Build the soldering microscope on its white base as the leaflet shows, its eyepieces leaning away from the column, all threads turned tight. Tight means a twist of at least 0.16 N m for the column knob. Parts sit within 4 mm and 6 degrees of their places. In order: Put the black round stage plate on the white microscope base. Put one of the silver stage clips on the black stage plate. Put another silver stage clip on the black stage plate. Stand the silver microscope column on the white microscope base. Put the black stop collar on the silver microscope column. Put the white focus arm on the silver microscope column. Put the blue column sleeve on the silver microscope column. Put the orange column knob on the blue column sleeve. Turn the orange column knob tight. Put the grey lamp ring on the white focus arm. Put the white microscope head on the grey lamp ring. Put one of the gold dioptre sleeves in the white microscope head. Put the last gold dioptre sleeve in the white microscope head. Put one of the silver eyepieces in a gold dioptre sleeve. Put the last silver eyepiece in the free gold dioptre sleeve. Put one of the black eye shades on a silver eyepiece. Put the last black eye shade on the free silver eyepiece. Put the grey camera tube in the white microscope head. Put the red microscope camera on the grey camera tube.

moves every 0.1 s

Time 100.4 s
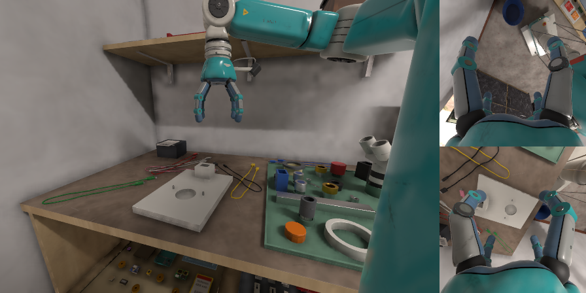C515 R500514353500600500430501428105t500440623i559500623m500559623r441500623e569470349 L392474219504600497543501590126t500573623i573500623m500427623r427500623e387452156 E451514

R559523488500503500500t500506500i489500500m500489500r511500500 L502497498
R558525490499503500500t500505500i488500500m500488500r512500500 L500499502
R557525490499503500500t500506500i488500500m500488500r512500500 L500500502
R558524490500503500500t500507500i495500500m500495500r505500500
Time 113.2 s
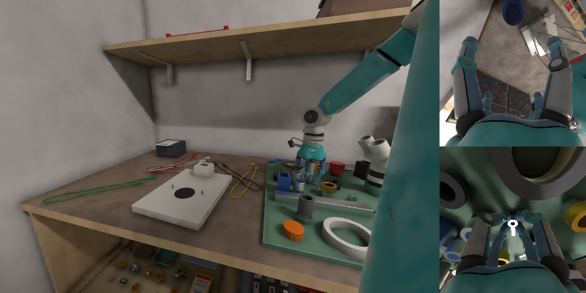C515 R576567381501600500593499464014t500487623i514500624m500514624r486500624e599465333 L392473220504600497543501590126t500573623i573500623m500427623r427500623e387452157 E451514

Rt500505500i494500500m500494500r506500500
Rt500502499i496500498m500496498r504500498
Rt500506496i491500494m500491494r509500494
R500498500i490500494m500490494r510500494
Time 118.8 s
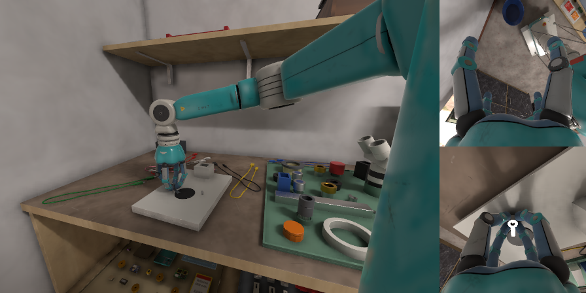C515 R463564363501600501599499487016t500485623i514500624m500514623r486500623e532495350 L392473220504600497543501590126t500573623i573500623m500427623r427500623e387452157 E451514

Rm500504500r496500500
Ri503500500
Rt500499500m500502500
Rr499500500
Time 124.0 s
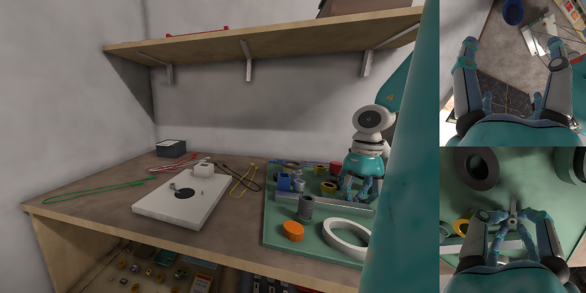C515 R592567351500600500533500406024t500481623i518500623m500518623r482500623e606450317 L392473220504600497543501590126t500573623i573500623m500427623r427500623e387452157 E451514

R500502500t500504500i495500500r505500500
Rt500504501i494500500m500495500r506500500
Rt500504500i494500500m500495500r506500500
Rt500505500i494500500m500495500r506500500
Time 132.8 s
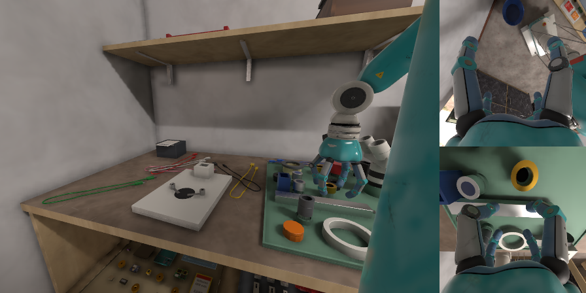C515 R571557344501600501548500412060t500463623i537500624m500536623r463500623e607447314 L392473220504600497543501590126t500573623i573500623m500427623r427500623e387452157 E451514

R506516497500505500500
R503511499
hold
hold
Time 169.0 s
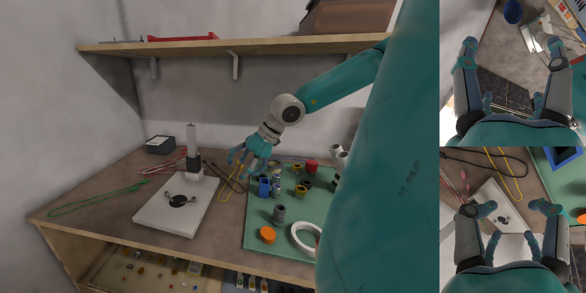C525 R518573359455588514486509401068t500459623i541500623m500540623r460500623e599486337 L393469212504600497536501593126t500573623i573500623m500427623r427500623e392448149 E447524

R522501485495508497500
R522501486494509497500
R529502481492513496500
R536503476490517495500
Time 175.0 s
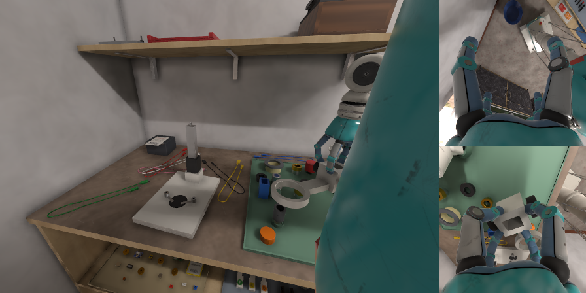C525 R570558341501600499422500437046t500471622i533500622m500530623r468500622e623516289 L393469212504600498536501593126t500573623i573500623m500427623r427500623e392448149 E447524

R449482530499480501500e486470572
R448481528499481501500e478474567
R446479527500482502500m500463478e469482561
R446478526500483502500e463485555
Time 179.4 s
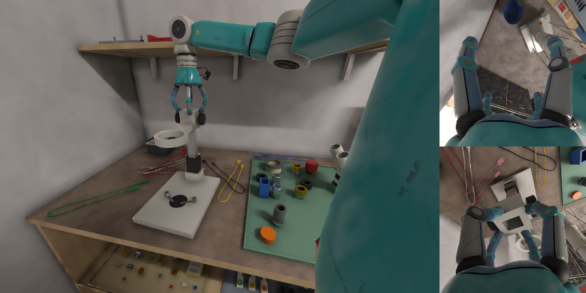C525 R474533384500600496510496401046t500471622i533500622m500530622r468500622e538490354 L393469212504600497536501593126t500573623i573500623m500427623r427500623e393448149 E447524

Ri463503481m502463477r536503481
R501499499i463503481m502463477r536503481
R501509499i463503481m502463477r536503481
R501520499i463503481m502463477r536503481
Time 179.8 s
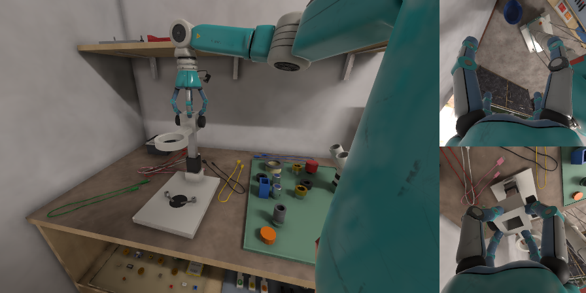C525 R474537384500600497510497401046t500471622i533500622m500530622r468500622e539491354 L393469212504600497536501593126t500573623i573500623m500427623r427500623e393448149 E447524

R501526499i463503481m502463476r536503481
R501527499i463503481m502463476r536503481
R501527499i463503481m502462476r536503481
R501527499i463503481m502463476r536503481
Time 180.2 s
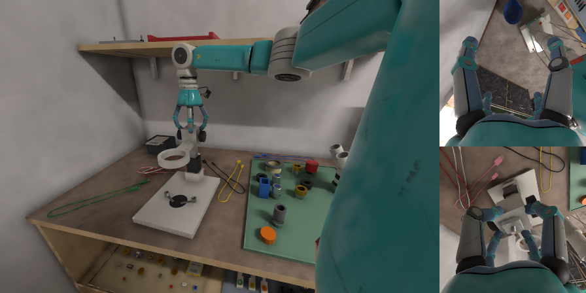C525 R474550384500600496511496401045t500471622i533500622m500530622r468500622e539496353 L393469212504600497536501593126t500573623i573500623m500427623r427500623e393448149 E447524

R501526499i463503481m502462476r536503481
R501523499i463503481m502462476r536503481
R501517499i463503481m502462476r536503481
R501512499t500517494i472502489m502471486r527502489
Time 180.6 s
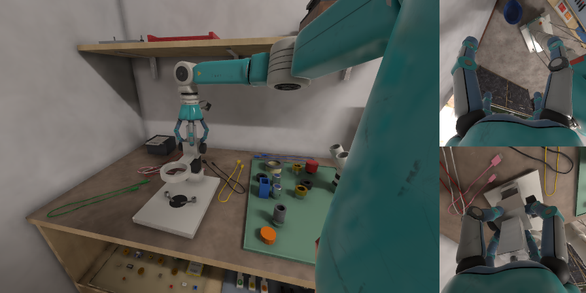C525 R474560384500600496511496401046t500471622i533500622m500530622r468500622e538501351 L393469212504600497536501593126t500573623i573500623m500427623r427500623e393448148 E447524

R501505499t500505498i491501498m501491497r509501498
Rt500499500i501500500m500501500r499500500
Rt500498500i502500500m500502500r498500500
Rt500497500i503500500m500503500r497500500
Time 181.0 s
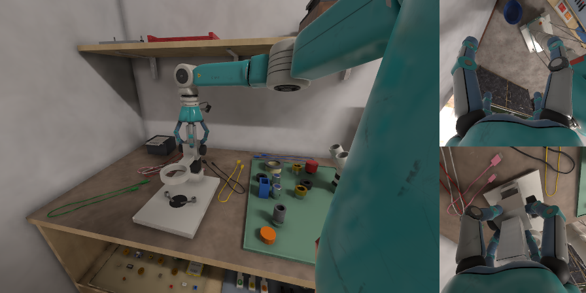C525 R474561385500600496511496401051t500469622i534500622m500533623r466500622e538502351 L393470212504600498536501593126t500573623i573500623m500427623r427500623e392448149 E447524

Rt500495500i505500500m500504500r495500500
Rt500493500i507500501m500505500r493500501
Ri508500501
Ri506500501r499500500
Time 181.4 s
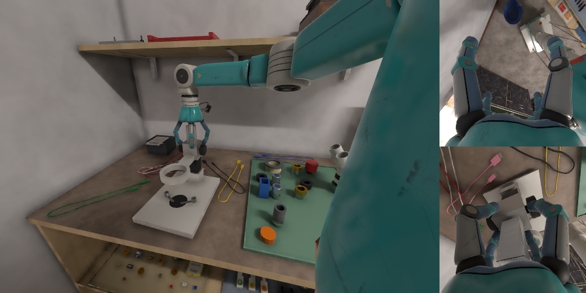C525 R474561385500600496511496401061t500462623i539500623m500537623r460500623e538502351 L393470212504600498536501593126t500573623i573500623m500427623r427500623e392448149 E447524

Rt500499501i505500501r501500500
Ri499500500
Ri497500500
Ri496500500
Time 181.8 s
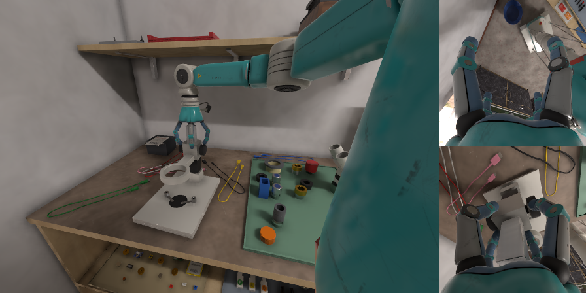C525 R474561384500600496511496401063t500461623i542500623m500538623r460500623e538502351 L393469212504600498536501593126t500573623i573500623m500427623r427500623e392448149 E447524

Ri496500500r502500500
Ri496500500
hold
Ri496500500
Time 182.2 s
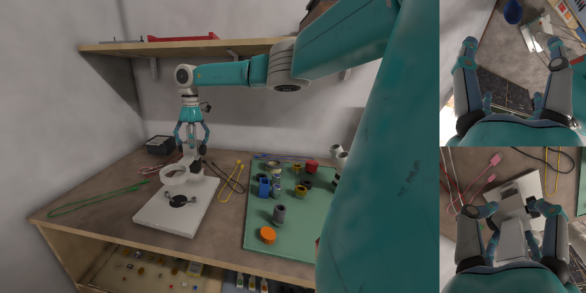C525 R474561385500600496511496401063t500461623i540500623m500538623r461500623e538502351 L393469212504600498536501593126t500573623i573500623m500427623r427500623e392448149 E447524

R500492499
R500480499
R500470499i500500499
R501465500i501500500r499500500
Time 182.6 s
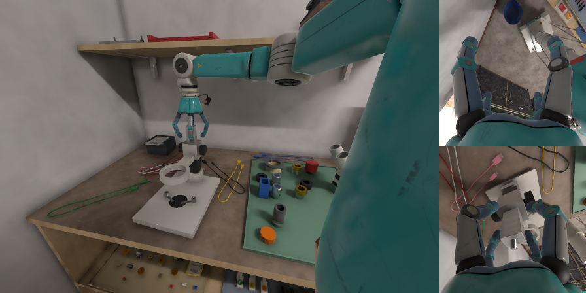C525 R474552384500600496511496401063t500461623i537500623m500538623r462500623e538499352 L393469212504600497536501593126t500573623i573500623m500427623r427500623e392448149 E447524

R501463499i502500500
R501464499t500501500i499500500r501500500
R501468498500499500500t500506500i495500500m500495500r505500500
R502474495500497499500
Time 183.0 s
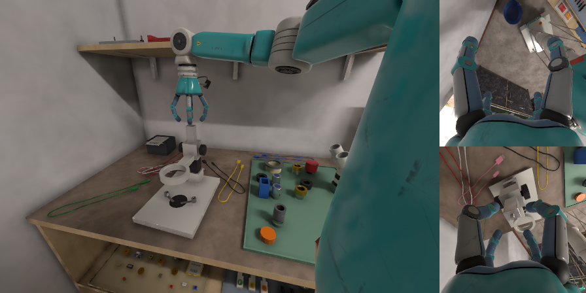C525 R474538384500600496512496401058t500465624i536500623m500536623r464500623e539492354 L393469212504600497536501593126t500573623i573500623m500427623r427500623e393448149 E447524

R505483493500494499500r505500500
R509492491500491499500t500504499i494500499m500495499r506500499
R514500492500491498500t500501500i499500500m500499500r501500500
R517504493500492498500
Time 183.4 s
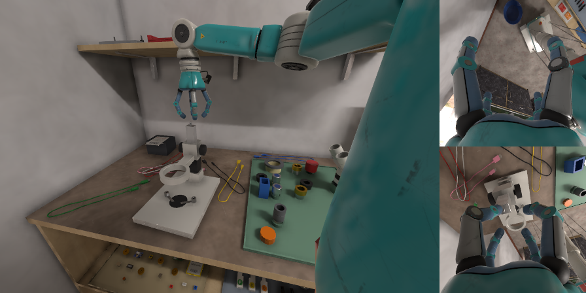C525 R478536381502600497523496403051t500468623i531500623m500532623r468500623e543490354 L393469212504600497536501593126t500573623i573500623m500427623r427500623e392448149 E447524

R522509492499489498500t500499500
R528513491499485498500
R532516490499483497500
R533516490499483497500
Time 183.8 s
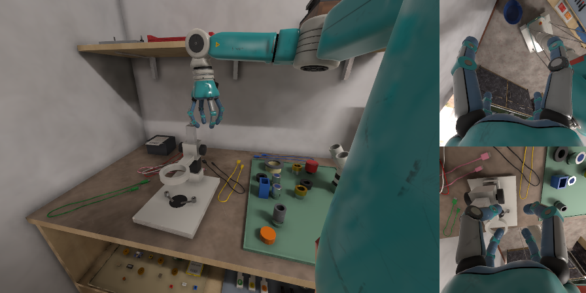C525 R490542377507600496544494411052t500468623i532500623m500533623r467500623e553491354 L393469212504600497536501593126t500573623i573500623m500427623r427500623e392448149 E447524

R533516490498483497500
R534517490498482497500
R538523489497479496500
R543529488497476496500
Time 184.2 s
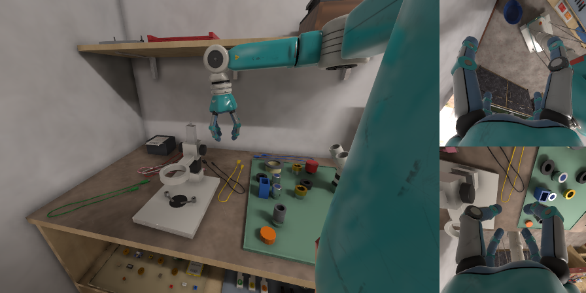C525 R506552372514599496568487428052t500468623i532500623m500533623r467500623e566491352 L393469212504600497536501593126t500573623i573500623m500427623r427500623e392448149 E447524

R545533488496475496500
R544535489496476496500
R543538490495477496500
R542540491495477496500
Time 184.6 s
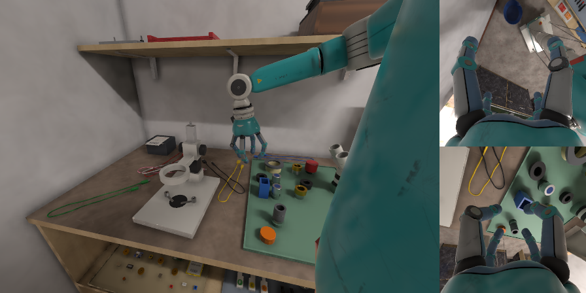C525 R525568368521598495588479458052t500468623i532500623m500533623r467500623e577490349 L393469212504600498536501593126t500573623i573500623m500427623r427500623e392448149 E447524

R537538493495480497500
R529533494496484497500
R520526496498489498500
R510519498499494499500
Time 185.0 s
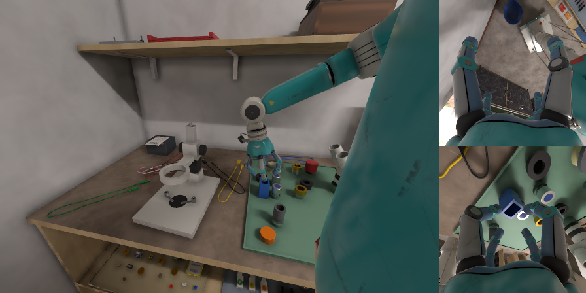C525 R537582366526596495594474479052t500468623i532500623m500533623r467500623e582493346 L393469212504600498536501593126t500573623i573500623m500427623r427500623e392448149 E447524

R504512499
hold
hold
hold
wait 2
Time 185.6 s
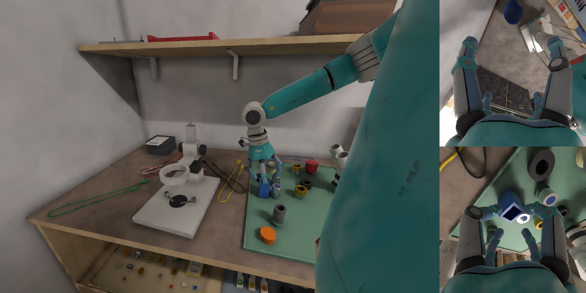C525 R537584366526596495594473479052t500468623i532500623m500533623r467500623e581495346 L393469212504600498536501593126t500573623i573500623m500427623r427500623e392448149 E447524

R500499501
hold
hold
R500500499
R501507500500499500500
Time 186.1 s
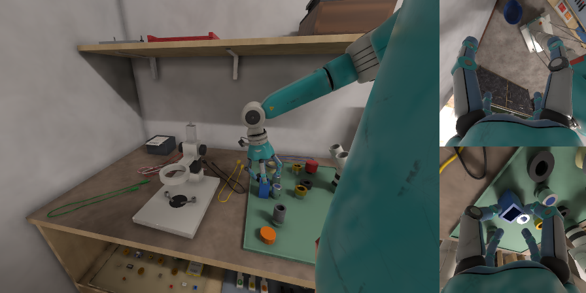C525 R537584366526596495594473479052t500468623i532500623m500533623r467500623e581496346 L393469212504600498536501593126t500573623i573500623m500427623r427500623e392448149 E447524

R503515500
R502517500
R501514500t500504500i496500500m500496500r504500500
R500507500t500505500i495500500r505500500
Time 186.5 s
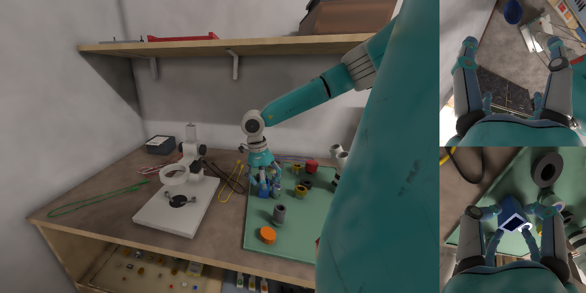C525 R537591366526596495594473480052t500468623i532500623m500533623r467500623e580500346 L393469212504600498536501593126t500573623i573500623m500427623r427500623e392448149 E447524

Rt500505500m500496500
R501499500t500505500i495500500m500496500r505500500
Rt500505500i495500500m500496500r505500500
Rt500505500i495500500m500496500r505500500
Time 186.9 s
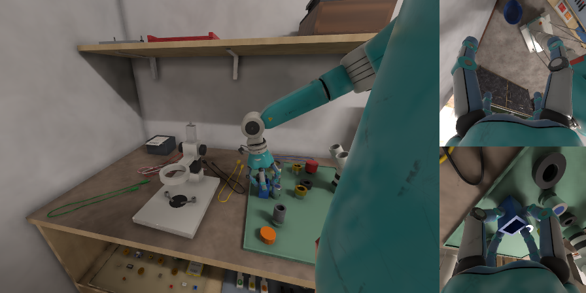C525 R538592366526596495594473480039t500475623i526500623m500527623r473500623e580501346 L393469212504600498536501593126t500573623i573500623m500427623r427500623e392448149 E447524

Rt500505500i495500500m500496500r502500500
Rt500505500i500500499m500496500r499500500
Rt500499500m500496501
R500499499t500499500m500496501
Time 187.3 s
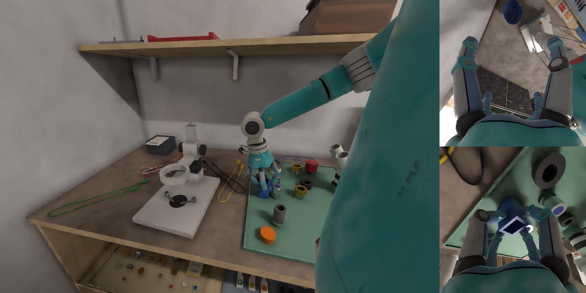C525 R538592366526596495594473480032t500478624i525500623m500524623r473500624e580500346 L393469212504600498536501593126t500573623i573500623m500427623r427500623e392448149 E447524

Rt500505498i493500498m500496498r507500498
Rt500511496i486500496m500488494r515500495
Rt500515493i479500492m500482490r521500491
Rt500514493i480500491m500482491
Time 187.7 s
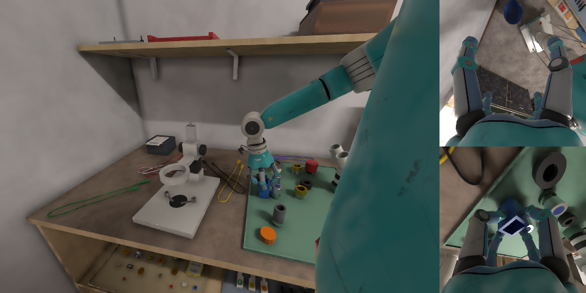C525 R538592366526596495594473480029t500480623i524500623m500522623r475500623e580501346 L393469212504600498536501593126t500573623i573500623m500427623r427500623e392448149 E447524

R500497500i480500491r520500491
R500487501500499501500
R497475503500497501500
R489467508499492501500m500483492
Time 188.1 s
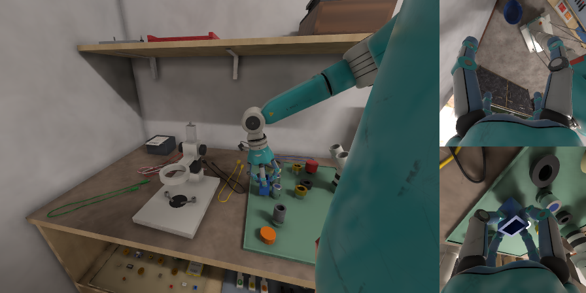C525 R537587367526597496595474482028t500480623i523500622m500521622r475500623e581497346 L393469212504600497536501593126t500573623i573500623m500427623r427500623e392448149 E447524

R480462513499486502500
R473456516499480503500
R469451516500477503500
R468452511500476502500
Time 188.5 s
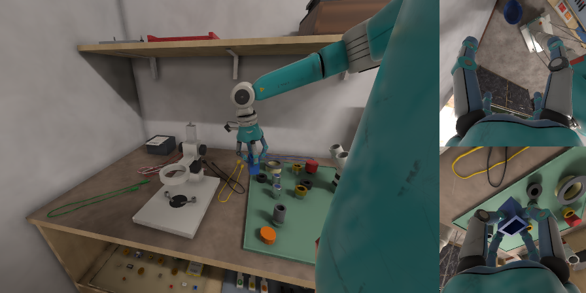C525 R526569373522597501597478509028t500480623i523500622m500521622r475500623e577490349 L393469212504600497536501593126t500573623i573500623m500427623r427500623e392448149 E447524

R470456506500477502500
R473462502500479502500
R477467498500480501500
R481473496501483501500
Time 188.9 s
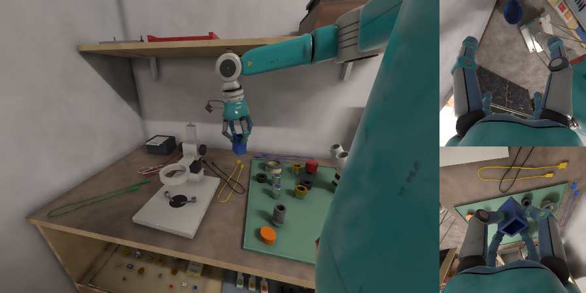C525 R515554375519598507591480536028t500480623i523500622m500521622r475500623e572486351 L393469212504600497536501593126t500573623i573500623m500427623r427500623e392448149 E447524

R486479495501487501500
R487482494500488500500i480501490m500484493r520501491
R484480495500487500500
R476475497501481500500
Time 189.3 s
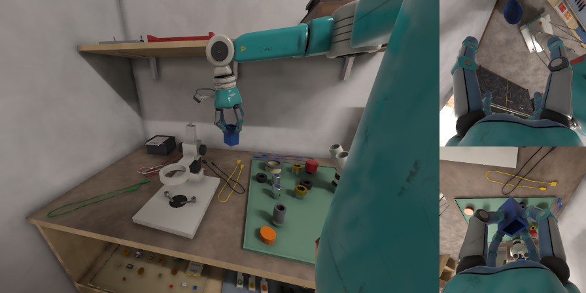C525 R506544373516598512580480557028t500480623i523500622m500521622r475500623e569485352 L393469212504600497536501593126t500573623i573500623m500427623r427500623e392448149 E447524

R469471499502476500500
R462470504503474500500i480501491r520501491
R459472510503474499500i480501491r520501491
R460476514503477498500i480501490r520501491
